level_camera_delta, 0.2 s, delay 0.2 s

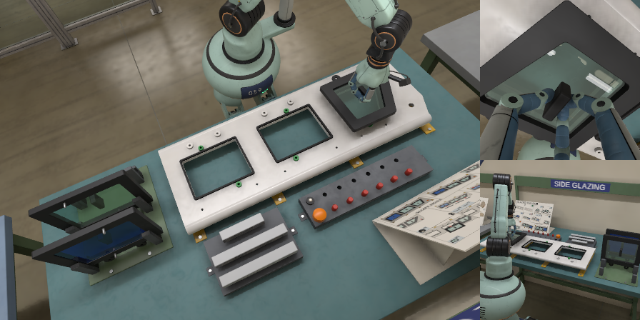R 310 771 622, -1 100 5, -90 1 -44, 9, tips 0 -17 145, 4 9 141, -6 8 142. Base. Camera 866, -10 88 47, 99 11 0

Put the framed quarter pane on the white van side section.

R500509500501500500518t500533478i475479474m527479472
